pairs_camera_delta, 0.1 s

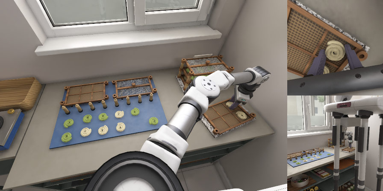R 518 51 751, 0 64 77, 40 -71 59, 44. Base. Head -10 50. Camera 1402, 0 -64 -77

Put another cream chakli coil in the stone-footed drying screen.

position x=+0 y=+1 z=+1 rotation rx=+0.0 ry=+0.0 rz=-0.1 grip=+5 | base forward=+0 left=+0 turn_left=+0.0
